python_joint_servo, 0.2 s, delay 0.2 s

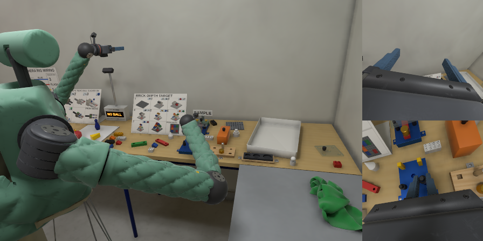R joints 60 17 -74 96 -140 61 33, 821 195 90, 49 46 -74, 69 -73 0, 18. L joints -6 68 51 137 -140 76 39, 548 634 628, 93 37 -7, 37 -93 -2, 110. Torso joints 704. Base. Camera 134 -950 767, 43 82 -39, 87 -49 -9
right.servo_j([1.042, 0.300, -1.292, 1.671, -2.450, 1.072, 0.580])
right.gripper.move(0.018)
left.servo_j([-0.096, 1.191, 0.895, 2.383, -2.445, 1.327, 0.685])
left.gripper.move(0.110)
torso.move(0.704)
base.move(0.000, 0.000, 0.000)

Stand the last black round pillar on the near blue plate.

right.servo_j([1.017, 0.299, -1.304, 1.653, -2.476, 1.036, 0.582])
right.gripper.move(0.000)
left.servo_j([-0.096, 1.191, 0.895, 2.383, -2.444, 1.327, 0.685])
